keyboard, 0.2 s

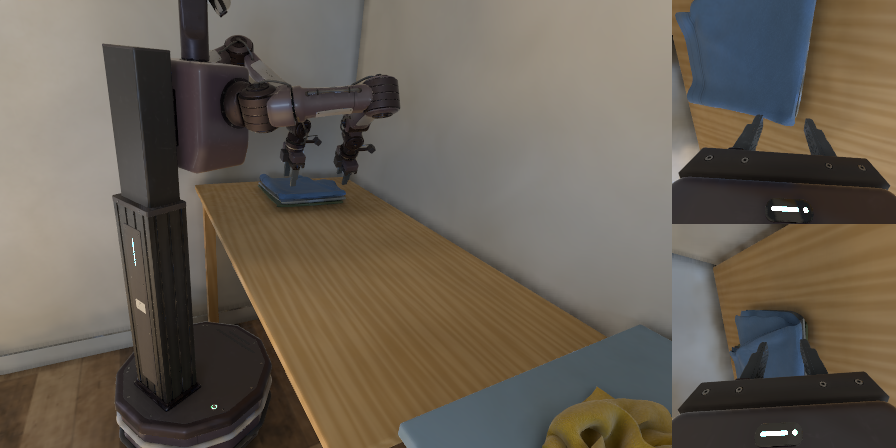R 61 407 1444, -9 83 55, 39 54 -75, 46. L -134 406 1361, -13 96 25, 45 28 -85, 59. Base. Camera 528, 4 39 92, 100 -9 0

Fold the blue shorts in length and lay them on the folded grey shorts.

R> d4 r19 s4 l1 z40 L> d2 r19 s2 k1 z40
